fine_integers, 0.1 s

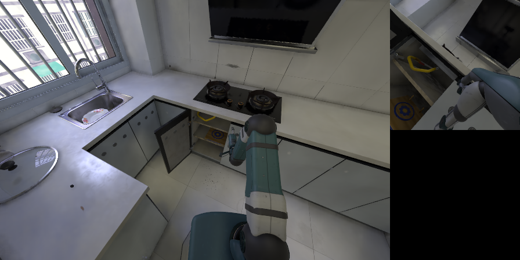R 675 -16 688, 68 -3 -73, 73 -4 68, 84, tips 15 -12 123, 21 42 63, 3 131 120. Base. Head 6 46. Camera 20 181 1434, 69 7 -72, 10 -100 0
67528,-1568,68754,18217,17314,6835,8359,1516,-1217,12296,2093,4200,6315,334,13084,12046,0,0,0,987,8002

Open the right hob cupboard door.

69346,-3024,68407,18000,16749,7185,8393,1500,-1198,12309,2095,4201,6306,293,13151,11989,-4,0,2,967,8003
